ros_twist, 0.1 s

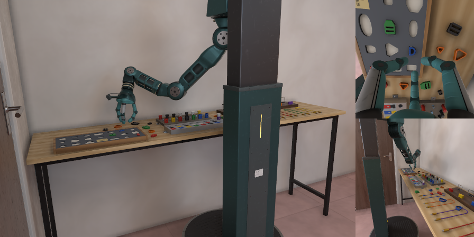R 367 422 77, 7 11 -99, 86 -51 0, 33, tips 0 -25 152, 22 13 152, -21 12 152. Base. Camera -1043 831 426, 87 -44 -24, -46 -89 -3

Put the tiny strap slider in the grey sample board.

twist: {linear: {x: 0.164, y: -0.252, z: 0.001}, angular: {x: 0.08, y: 0.02, z: -0.82}}
gripper: {position: 0.033}
thumb: {thumb_x: 0.000, thumb_y: 0.000, thumb_z: 0.000}
index: {index_x: 0.000, index_y: 0.000, index_z: 0.000}
middle: {middle_x: 0.000, middle_y: 0.000, middle_z: 0.000}
cmd_vel: {linear: {x: 0.000, y: 0.000}, angular: {z: 0.00}}
